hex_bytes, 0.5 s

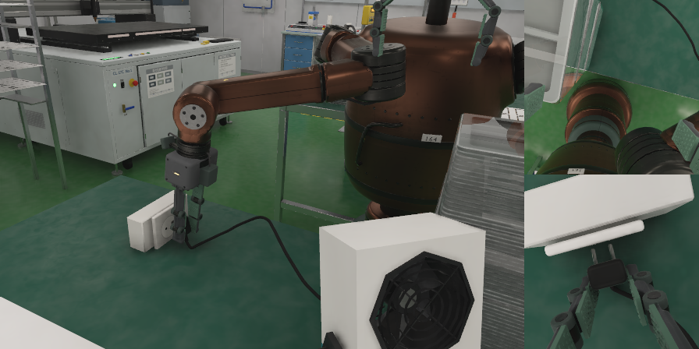R -145 457 727, -13 99 7, 47 -1 88, 35. L 266 88 668, 0 100 0, -88 0 47, 138. Camera 1269, 1 41 91, 100 -3 0

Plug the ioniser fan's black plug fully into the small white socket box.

85F7FA84C7EB806804FF68007FF8008008007FF000
